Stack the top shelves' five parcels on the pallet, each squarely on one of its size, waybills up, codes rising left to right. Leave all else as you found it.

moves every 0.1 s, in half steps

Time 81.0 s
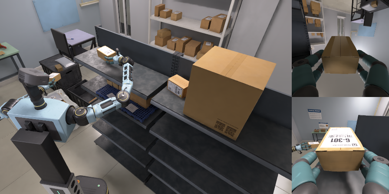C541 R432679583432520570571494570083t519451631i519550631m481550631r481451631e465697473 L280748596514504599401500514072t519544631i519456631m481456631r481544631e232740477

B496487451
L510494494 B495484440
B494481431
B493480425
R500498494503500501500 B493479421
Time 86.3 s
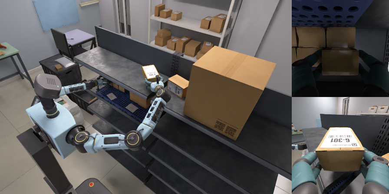C541 R515679502478519596597494524083t518451631i519550632m481550632r481451631e485698391 L408760619563522575423500564078t518547631i519453631m481453631r481547631e313734531

Lt500508500i500492500r500508500
Lt500504500i500495500m500494500r500505500
L496498495m500498500
L487498484
L472496468
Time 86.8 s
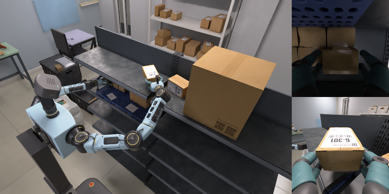C541 R515679501478519596597494524083t518451631i519550632m481550632r481451631e485697391 L407760618563523575423500564092t518554631i519446631m481446631r481554631e312734531

L463496457
L460496454
L471496464
hold
hold
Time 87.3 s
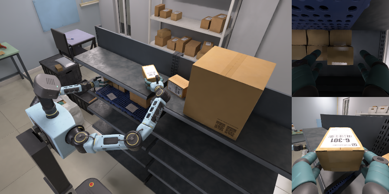C541 R514679501478519596597494524083t518451631i519550632m481550632r481451631e485697391 L401759611563522575423500564092t518554631i519446631m481446631r481554631e303733529

Lt500495500i500505500m500507500r500493500
Lt500489500i500511500m500513500r500487500
Lt500489500i500511500m500513500
Lt500489500i500511500m500513500r500488500
Lt500489500i500511500m500512500r500488500
